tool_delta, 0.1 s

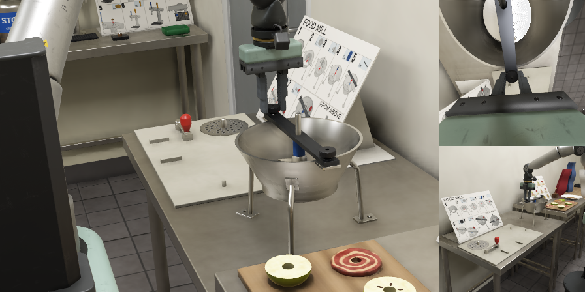R 74 438 1336, 0 100 0, -96 0 -27, 25. Base. Camera 1434, -2 36 93, 100 7 0

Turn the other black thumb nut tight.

R500501500500500553494 B500500500
